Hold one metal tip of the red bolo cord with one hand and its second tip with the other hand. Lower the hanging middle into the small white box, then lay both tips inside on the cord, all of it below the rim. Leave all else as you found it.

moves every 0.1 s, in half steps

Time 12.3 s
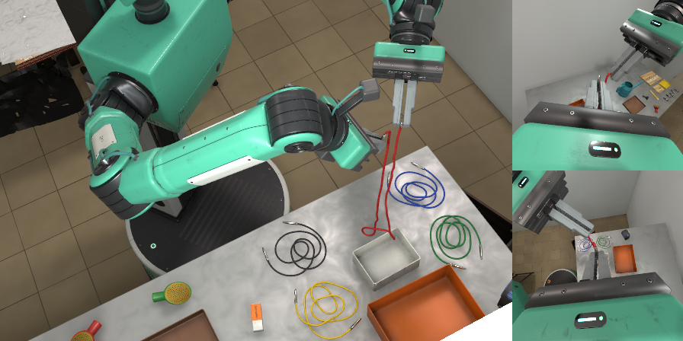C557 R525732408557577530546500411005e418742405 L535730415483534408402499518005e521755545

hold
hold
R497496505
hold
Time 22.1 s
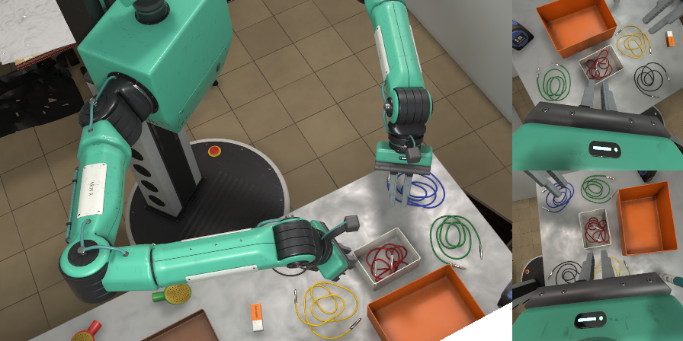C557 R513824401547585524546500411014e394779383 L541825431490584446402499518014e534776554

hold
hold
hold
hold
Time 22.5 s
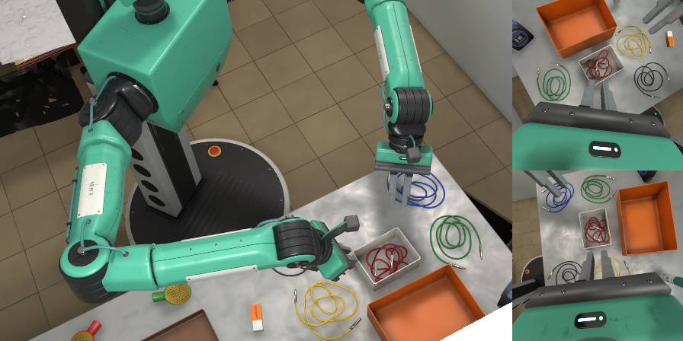C557 R513824402547585524546500411014e394779383 L541825431490584446402500518014e534776554

hold
hold
hold
hold
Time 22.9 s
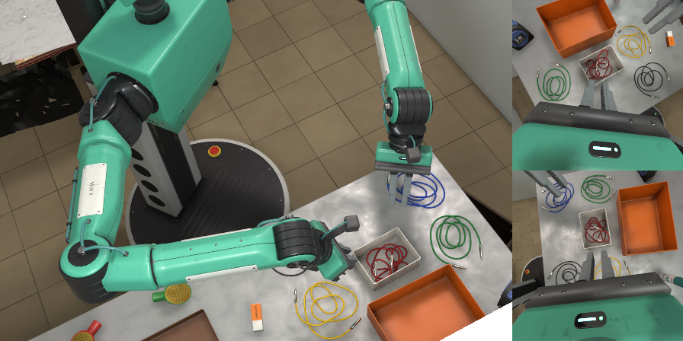C557 R513824402547585524546500411014e394779383 L541825431490584446402499518014e534776554

hold
hold
hold
hold
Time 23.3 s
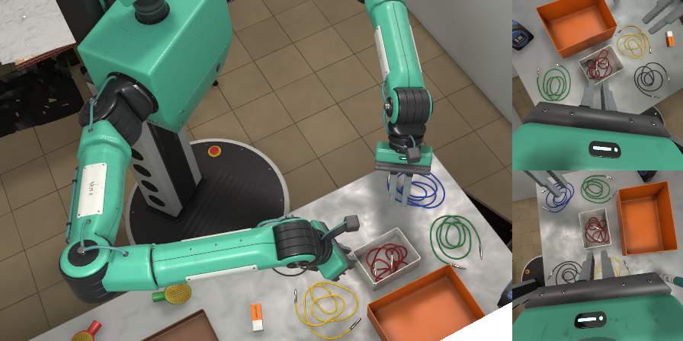C557 R513824401547585524546500411014e394779383 L541825431490584446402499518014e534776554

hold
hold
hold
hold
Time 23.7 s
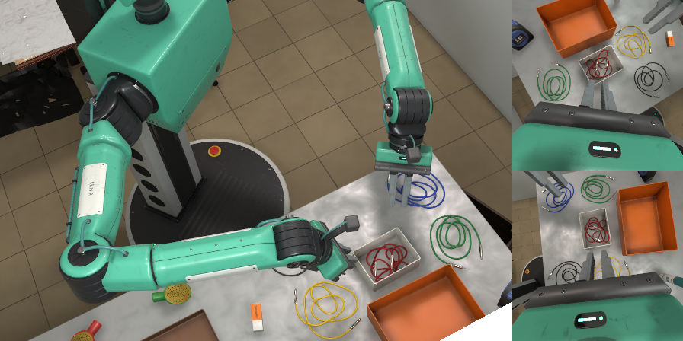C557 R513824401547585524546500411014e394779383 L541825431490584446402499518014e534776554

hold
hold
hold
hold
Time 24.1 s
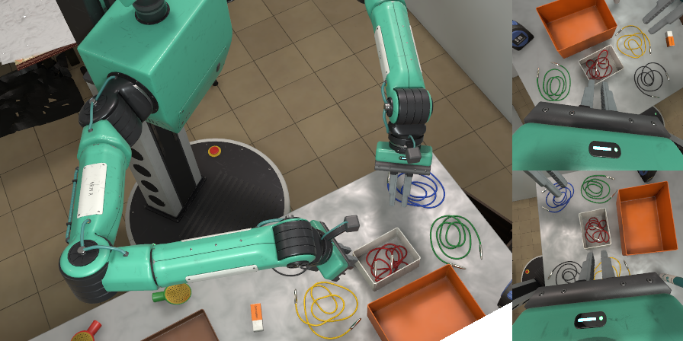C557 R513824401547585524546500411014e394779383 L541825431490584446402499518014e534776554

hold
hold
hold
hold
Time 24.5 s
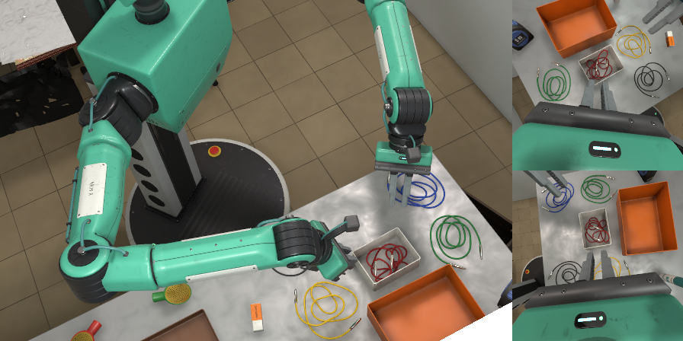C557 R513824401547585524546500411014e394779383 L541825431490584446402499518014e534776554

hold
hold
hold
hold
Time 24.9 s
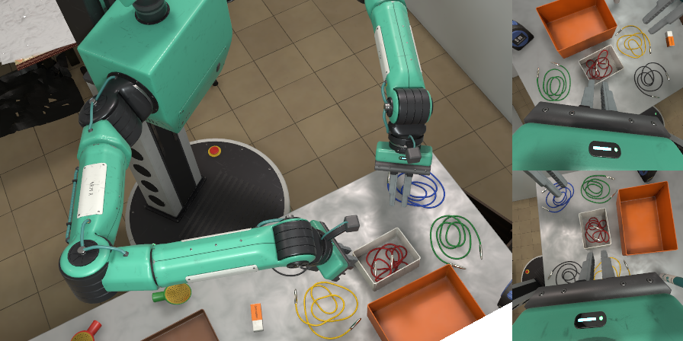C557 R513824401547585524546500411014e394779383 L541825431490584446402499518014e534776554

done
